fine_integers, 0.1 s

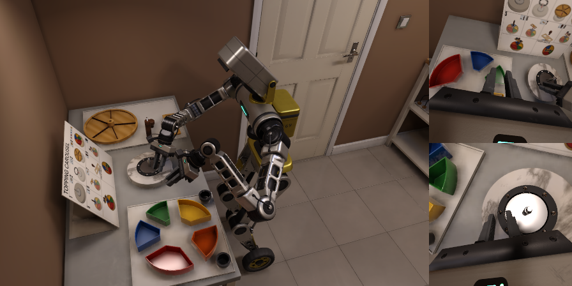R 521 38 59, 38 42 -83, 62 -78 -10, 24. L 496 282 237, 72 -5 -69, -7 -100 0, 20. Base. Camera 579 1116 1188, -21 -71 -68, -97 26 3
52146,3847,5882,-26137,-8756,-7447,2429,49577,28247,23712,28610,-1026,12192,1971,0,0,0

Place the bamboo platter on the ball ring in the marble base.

52142,3845,6227,-26138,-8755,-7445,2429,49572,28229,23740,28611,-1026,12193,1971,-4,4,2
